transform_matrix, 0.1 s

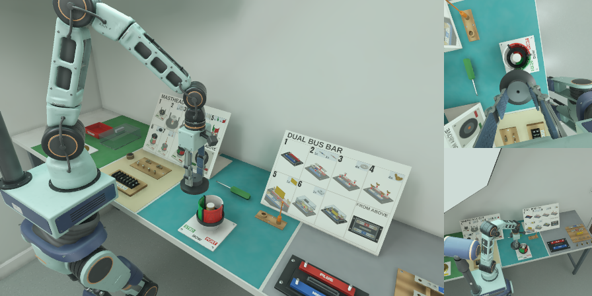R 257 -303 174, 0 1 -100, -100 1 0, 50. Base. Camera -367 -749 712, 76 42 -49, 51 -86 4
matrix: -0.015 -1.000 -0.002 0.257 -1.000 0.015 0.010 -0.303 -0.010 0.002 -1.000 0.174; gripper: 0.050
base: 0.000 0.000 0.000

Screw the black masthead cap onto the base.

matrix: 0.188 -0.982 -0.001 0.246 -0.982 -0.188 -0.001 -0.353 0.000 0.001 -1.000 0.175; gripper: 0.042
